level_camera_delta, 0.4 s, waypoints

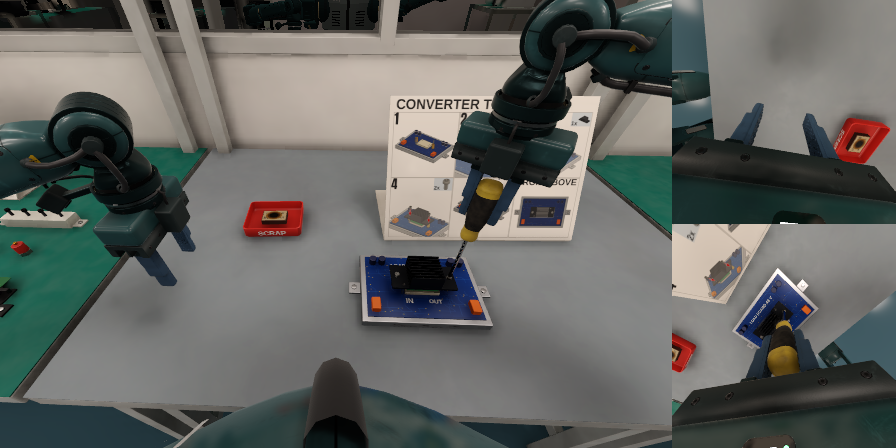R 204 247 295, 1 100 0, 79 -1 -61, 29. L -245 328 269, 0 100 0, 4 0 100, 56. Base. Head 0 43. Camera 1249, 0 68 73, 100 0 0

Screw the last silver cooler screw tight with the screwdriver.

R500489501500477501471 L500500501500499500500 B500500500
